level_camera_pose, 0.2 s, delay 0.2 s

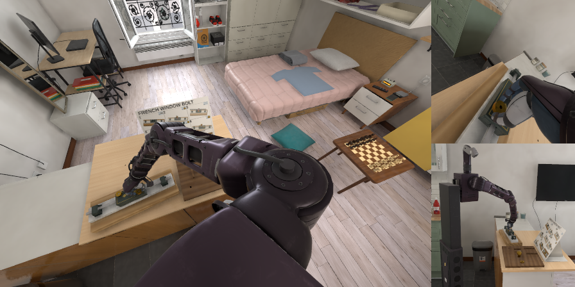R -373 697 206, -1 100 -1, -86 -1 -50, 15, tips 13 20 105, 13 58 105, 5 36 61, -8 34 54, -18 33 49. Base. Head -48 55. Camera 810, 0 82 57, 100 0 0
R407674302499600499414499450015t500500500i500500500m500500500r500500500l500500500 B500500500 E500500

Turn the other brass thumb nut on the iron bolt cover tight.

R407675302500600500405500469000t500508498i500491498r500500501l500500501
